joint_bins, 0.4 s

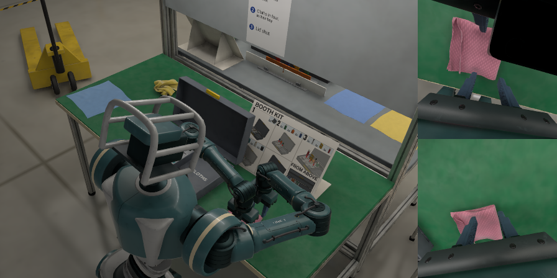R joints 86 28 -103 95 -91 74 67, 446 -90 857, -6 4 -100, -1 -100 -4, 47. L joints 82 -3 -102 94 -104 83 -80, 349 -90 854, 9 5 -99, 1 -100 -5, 47. Torso joints 393. Base. Camera -441 -643 2094, 56 52 -65, 68 -73 1

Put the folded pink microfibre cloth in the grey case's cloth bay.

120 129 119 123 123 111 123 108 118 120 118 113 122 123 125 109 127 128 128 128
